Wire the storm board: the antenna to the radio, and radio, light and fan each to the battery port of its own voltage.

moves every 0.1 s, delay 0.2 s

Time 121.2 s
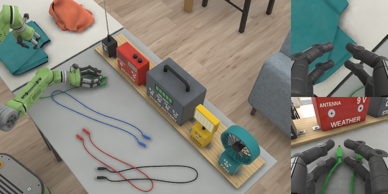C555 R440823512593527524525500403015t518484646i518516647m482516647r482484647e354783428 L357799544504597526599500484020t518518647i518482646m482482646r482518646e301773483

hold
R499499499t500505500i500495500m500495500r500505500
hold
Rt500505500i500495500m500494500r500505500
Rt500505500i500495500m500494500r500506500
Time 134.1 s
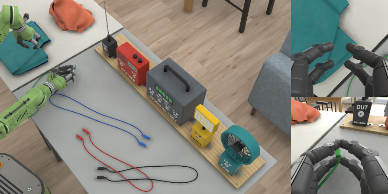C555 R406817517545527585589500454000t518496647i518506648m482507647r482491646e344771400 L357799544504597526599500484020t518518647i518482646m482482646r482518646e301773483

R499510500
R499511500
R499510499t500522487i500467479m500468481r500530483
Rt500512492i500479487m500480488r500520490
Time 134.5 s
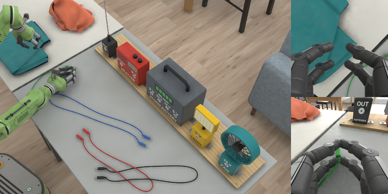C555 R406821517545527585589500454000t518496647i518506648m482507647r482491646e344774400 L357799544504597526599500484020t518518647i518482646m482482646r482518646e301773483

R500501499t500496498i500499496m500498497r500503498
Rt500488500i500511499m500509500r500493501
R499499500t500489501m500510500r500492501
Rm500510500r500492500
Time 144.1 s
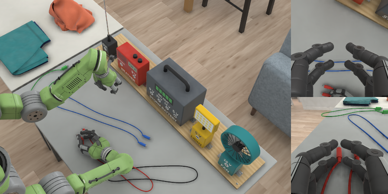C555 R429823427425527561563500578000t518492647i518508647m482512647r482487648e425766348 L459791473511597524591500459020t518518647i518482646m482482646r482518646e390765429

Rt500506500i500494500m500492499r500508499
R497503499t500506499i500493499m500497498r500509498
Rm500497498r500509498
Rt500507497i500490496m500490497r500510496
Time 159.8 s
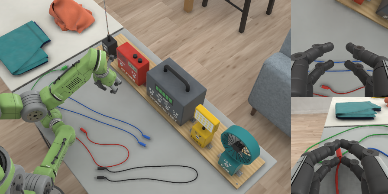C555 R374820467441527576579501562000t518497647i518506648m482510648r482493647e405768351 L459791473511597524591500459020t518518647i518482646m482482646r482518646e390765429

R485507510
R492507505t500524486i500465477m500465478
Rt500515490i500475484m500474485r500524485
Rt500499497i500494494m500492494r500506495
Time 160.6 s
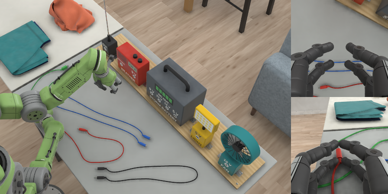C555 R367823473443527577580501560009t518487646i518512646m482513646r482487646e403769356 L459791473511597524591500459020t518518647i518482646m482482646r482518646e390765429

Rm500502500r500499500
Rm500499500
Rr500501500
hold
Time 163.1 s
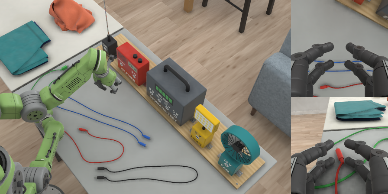C555 R367823473443528577580501560017t518483646i518516647m482517646r482483647e403768355 L459791473511597524591500459020t518518647i518482646m482482646r482518646e390765429

R534480476501497500500t500505498i500492497m500493498r500508497
R541486472500496500500t500498501i500504501m500502502r500497501
R543491471500495500500
R544494470500494500500i500505502e508496491
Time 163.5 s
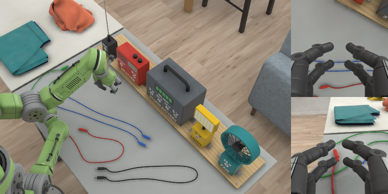C555 R378813465441527576579500562007t518487645i518510645m482512645r482489645e406765346 L459791473511597524591500459020t518518647i518482646m482482646r482518646e390765429

R544494470500493500500r500498501e510494497 Le500499500
R543494471501492500500
R543495471501492500500 L499500497500499500500
R544494470500493500500 L498501489500496500500
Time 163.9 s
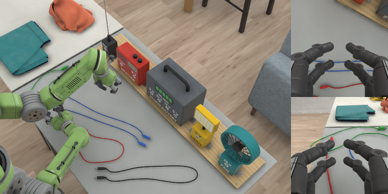C555 R397810452434528570573500568015t518485646i518515647m482515647r482485646e410763343 L459791473511597524591500459020t518518647i518482646m482482646r482518646e390765429

R544494470500494500500 L497502479501492499500
R544494470500495500500 L496503474501486498500
R544494470 L495503473501483497500
R543494470500500499500 L495503474500482496500
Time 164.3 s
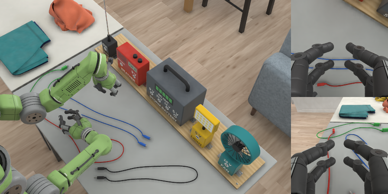C555 R417808439428527564566500575015t518485646i518516647m482515647r482484647e416762345 L459792467510596525594499467020t518518647i518482646m482482646r482518646e388767425

R543493470500502499500 L496503475500481494500
R543493470500504500500 L496503476500482493500
R542494470500507500500 L495504476499483493500
R542494470500510500500 L496504476499483492500
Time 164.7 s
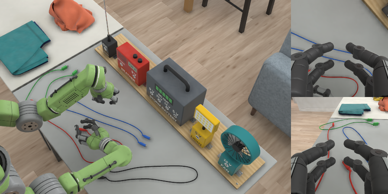C555 R436805427429527565567500574015t518485646i518516647m482515647r482484647e422760343 L457794456510595529599492494020t518518647i518482646m482482646r482518646e385771418

R542493469500511500500 L495503476499482492500
R542493469500513500500 L495503476498482492500
R542494470500515500500 L496504476497483493500
R542494470500516500500 L496503476496483494500
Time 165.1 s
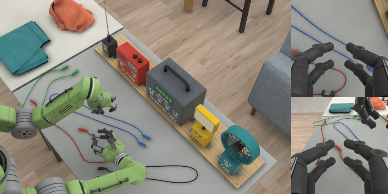C555 R455803414440527575578500563015t518485646i518516647m482515647r482484647e426758339 L456795446513594531596480521020t518518647i518482646m482482646r482518646e381775413

R542493470500517499500 L495503476496482495500
R542493469500517499500 L496504475495481497500
R542493469500516500500 L496504475495481499500
R542493470501515500500 L496503475495482500500
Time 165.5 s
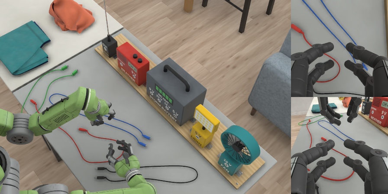C555 R474800401459528587591500542015t518485646i518516647m482515647r482484647e428758334 L454797435513595529585474547020t518518647i518482646m482482646r482518646e379776409

R542494471500513499500 L497503475495482502500
R540494472500510499500 L497504476494482504500
R536494475500508500500 L496503477495483505500
R528495481 L496502477495483506500
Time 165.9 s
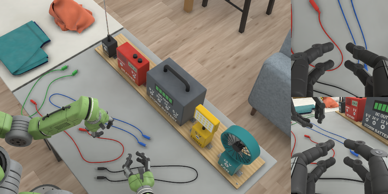C555 R493798388478527594597500523015t518485646i518516647m482515647r482484647e435757330 L453799424504597525568479570020t518518647i518482646m482482646r482518646e381770406

R518496487 L496502477495483507500
R508497493500501499500e506503497 L496503478496483508500e506485498
L496503478497483508500
L496503478497483509500
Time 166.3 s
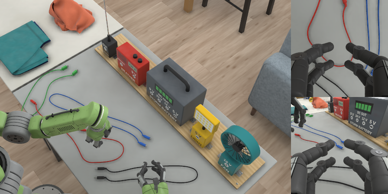C555 R504796381483527595598500518015t518485646i518516647m482515647r482484647e441756327 L452801413489598517549490587020t518518647i518482646m482482646r482518646e384759404

L497504478498483508500
L497505477498482507500
L496506477498482506500
L496508478499483504500
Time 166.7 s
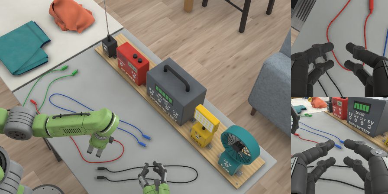C555 R504796380483527595598500517015t518485646i518516647m482515647r482484647e441757327 L450802404474596509526498597020t518518647i518482646m482482646r482518646e391749402

L496510480500484503500
L496514486500488502500
L497515492500493500500
L498509497
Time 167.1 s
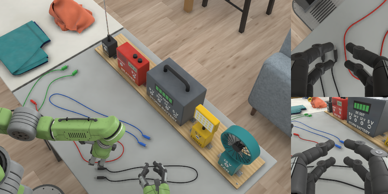C555 R504796380483527595598500517015t518485646i518516647m482515647r482484647e441757327 L449807394466594501501499600020t518518647i518482646m482482646r482518646e393751400

L499502500
hold
hold
hold
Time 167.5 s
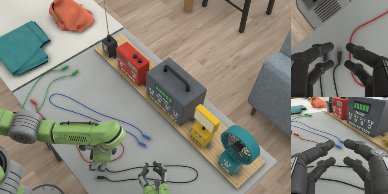C555 R504796380483527595598500517015t518485646i518516647m482515647r482484647e441757327 L449810393466594500497499600020t518518647i518482646m482482646r482518646e393753400

hold
R498499501
R498499502 L498499501
hold
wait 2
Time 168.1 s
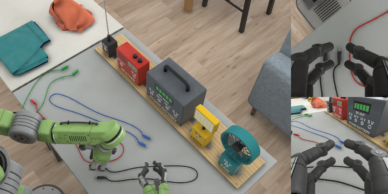C555 R504796381483527595598500517015t518485646i518516647m482515647r482484647e441757327 L449810393466594500497499600020t518518647i518482646m482482646r482518646e393753400

L499512501500500501500
L500524501
L500528500499499500500
L500526500
L499520501
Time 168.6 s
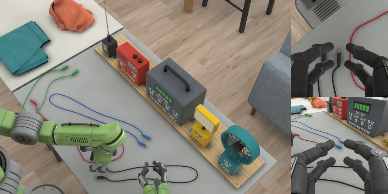C555 R504796381483527595598500517015t518485646i518516647m482515647r482484647e441757327 L449815393465594500497499600020t518518647i518482646m482482646r482518646e394757400

R498499500 L498513500
L498506500
hold
Lm500499501
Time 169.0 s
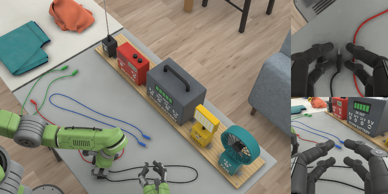C555 R504796381483527595598500517015t518485646i518516647m482515647r482484647e441757327 L449824393465594499496500600020t518518647i518482646m482483646r482518646e394762401

Lr500501501
Lt500497500i500502500m500501501r500499501
Lt500495500i500504501m500503501r500497501
Lt500495500m500504501r500496501
Lt500495500i500505500m500505500r500495500
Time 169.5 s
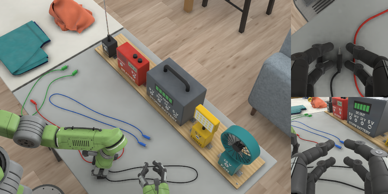C555 R504796381483527595598500517015t518485646i518516647m482515647r482484647e441757327 L449824393466594499496500600018t518517647i518483646m482483646r482518646e394762401

Lt500495500i500506500m500505500r500494500
Lt500495500i500506500m500505500r500495500
Lt500495500i500506500m500505500r500495500
Lt500495500i500506500m500501500r500499500
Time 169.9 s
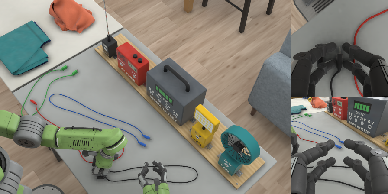C555 R504796381483527595598500517015t518485646i518516647m482515647r482484647e441757327 L450824393466594499496500600005t518510647i518489647m482487647r482513647e394762401

Lt500498499i500505498m500505498r500494498
Lt500492495i500514492m500515493r500485493
Lt500497497i500505496m500507497r500493497
Lt500499499i500502499m500505499r500495499
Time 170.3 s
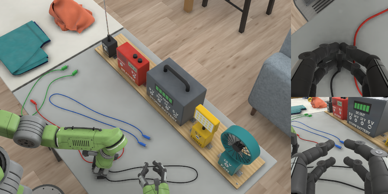C555 R504796381483527595598500517015t518485646i518516647m482515647r482484647e441757327 L450824393466594499496500600000t518506647i518494647m482489646r482512647e394763401

Li500502499
L497502500500501501500r500495499
L496502501500505501500m500505498
L495502502500510501500
L493502502500514501500
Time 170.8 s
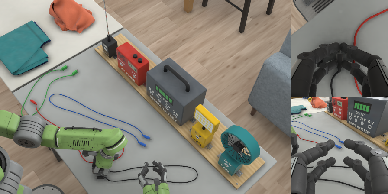C555 R504796381483527595598500517015t518485646i518516647m482515647r482484647e441757327 L450824393466594500499500600000t518507646i518493646m482489646r482511646e394762400

L492502502500517501500
L492502503500519501500
L492502504500519501500
L493502504500519501500
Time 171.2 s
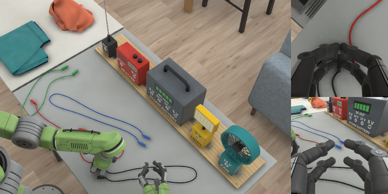C555 R504796381483527595598500517015t518485646i518516647m482515647r482484647e441757327 L448824394467594508523500597000t518507646i518493646m482489646r482511646e392762399

L494502504500519501500
L494502505500519501500
L493502506501519500500
L494502506501519500500
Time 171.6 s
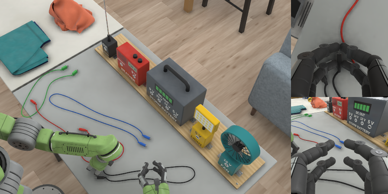C555 R504796381483527595598500517015t518485646i518516647m482515647r482484647e441757327 L447824396470594516549501587000t518507646i518493646m482489646r482511646e389762398

L495502506500519501500
L495502507500519501500
L496502507501519501500
L496502507501519501500
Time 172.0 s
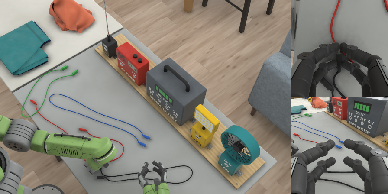C555 R504796381483527595598500517015t518485646i518516647m482515647r482484647e441757327 L446824398476594523569500573000t518507646i518493646m482489646r482511646e386763397

L496502507500519501500
L497502507500519501500
L497502508501519501500
L498502508501519500500
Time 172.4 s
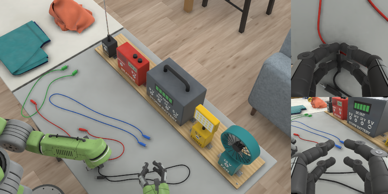C555 R504796381483527595598500517015t518485646i518516647m482515647r482484647e441757327 L446824401484594529588500548000t518507646i518493646m482489646r482511646e380765398

L498502508501519500500
L499502508501519501500
L499502508500519501500
L500502508500519500500
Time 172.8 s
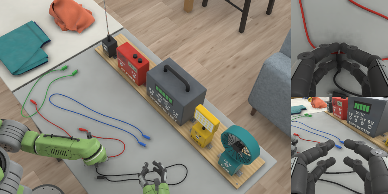C555 R504796381483527595598500517015t518485646i518516647m482515647r482484647e441757327 L446824404492594533597500525000t518507646i518493646m482489646r482511646e376767398

L500502509501519500500
L500502509501519501500
L501502509501519501500
L501502508501518500500
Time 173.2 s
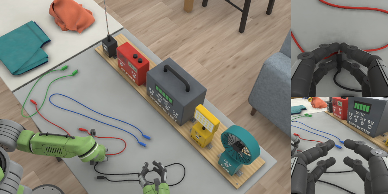C555 R504796381483527595598500517015t518485646i518516647m482515647r482484647e441757327 L447824407501594534600500497000t518507646i518493646m482489646r482511646e371768400

L501502507500516500500
L500502506500513500500
L500502504501509500500
L499502503t500501500i500499499m500502499r500498499
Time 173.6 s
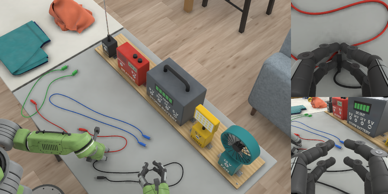C555 R504796381483527595598500517015t518485646i518516647m482515647r482484647e441757327 L449825410509594532596500472000t518507646i518493646m482489646r482511646e367770401

Lt500507500i500493500m500497500r500503500
Lt500510501i500489501m500494501r500507501
Lt500509501m500494501r500507501
Lm500493501r500507501
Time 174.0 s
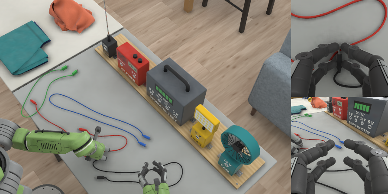C555 R504796381483527595598500517015t518485646i518516647m482515647r482484647e441757327 L449825410511594532594500467009t518513646i518488646m482487646r482512646e366770402

Lt500502500m500493501r500507501
Lm500493501r500507501
hold
Lm500495502r500505502
